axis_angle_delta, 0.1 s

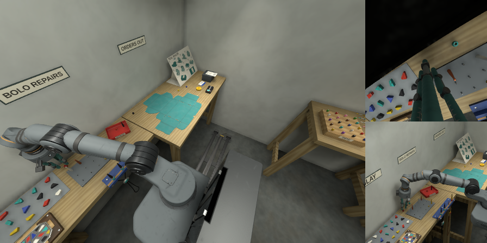R 738 209 891, 17 5 -98, 18 -98 -2, 28. Base. Camera -21 101 1598, 33 -57 -75, -86 -50 0

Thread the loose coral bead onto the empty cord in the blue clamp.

position: 0.1 0.1 -1.1
base: 0.0 0.0 0.0
